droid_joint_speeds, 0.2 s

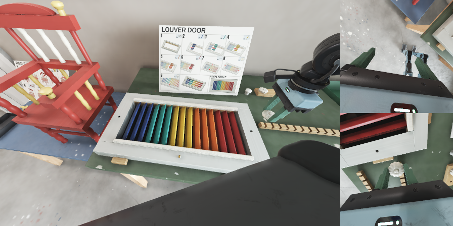R joints 128 94 -86 128 -84 99 -31, 349 -439 945, 2 -1 -100, 92 -40 3, 39. L joints 147 79 -88 131 113 -107 55, 341 351 1029, 0 0 -100, 0 -100 0, 110. Torso joints 363. Base. Camera 203 -21 1259, 61 -18 -77, -28 -96 0

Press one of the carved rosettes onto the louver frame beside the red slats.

[-0.12, 0.02, 0.04, 0.68, 0.06, -0.18, 0.66, 0.73, 0.00, 0.00, 0.00, 0.00, 0.00, 0.00, 0.00, 0.00, 0.000, 0.000, 0.000, 0.00]
